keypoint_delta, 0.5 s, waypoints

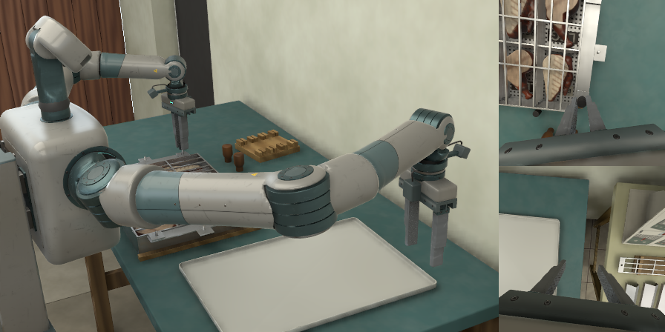R 314 730 1197, 0 100 0, 35 0 -94, 78. L -265 835 2092, 0 100 0, -64 0 77, 21. Base. Camera 929, -2 40 91, 100 5 0

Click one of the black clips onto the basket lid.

L500526501513500483487499515 B500500500
